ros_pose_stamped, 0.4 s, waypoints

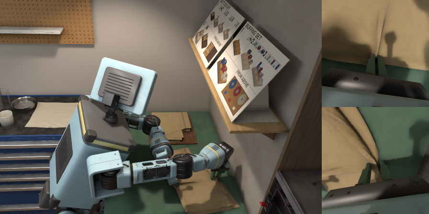R 665 -184 15, -13 0 -99, 99 -6 -13, 25. L 433 -172 21, 40 4 -92, -9 -99 -8, 5. Base. Camera -32 -1124 1241, 29 78 -56, 95 -32 4
right_pose: {position: {x: 0.6651, y: -0.1837, z: 0.0149}, orientation: {x: -0.728, y: -0.682, z: 0.047, w: 0.046}}
right_gripper: {position: 0.0251}
left_pose: {position: {x: 0.4328, y: -0.1723, z: 0.0211}, orientation: {x: -0.977, y: 0.055, z: -0.203, w: 0.031}}
left_gripper: {position: 0.0050}
base: {forward: 0.0000, left: 0.0000, turn_left: 0.000}

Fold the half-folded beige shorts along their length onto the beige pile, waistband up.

right_pose: {position: {x: 0.6594, y: -0.1831, z: 0.0128}, orientation: {x: -0.728, y: -0.682, z: 0.049, w: 0.050}}
right_gripper: {position: 0.0153}
left_pose: {position: {x: 0.4328, y: -0.1723, z: 0.0198}, orientation: {x: -0.977, y: 0.055, z: -0.202, w: 0.032}}
left_gripper: {position: 0.0066}
